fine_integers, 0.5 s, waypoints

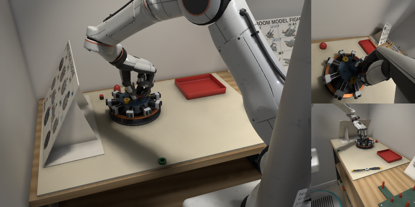R 663 175 109, 1 -4 -100, 43 -90 4, 6, tips 21 54 176, 33 79 178, 8 84 178, -14 61 79, -31 59 72. Base. Camera -247 371 628, 82 -24 -52, -29 -96 -2
66283,17484,10855,30237,6910,72,616,2069,5401,17643,3327,7923,17778,833,8370,17771,-1419,6079,7903,-3129,5947,7176,0,0,0

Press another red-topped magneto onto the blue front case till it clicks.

66549,17723,11124,30238,7064,10,0,2042,6604,17240,3349,7720,17703,844,7560,17450,-1472,6051,7937,-3046,5879,7264,11,18,5
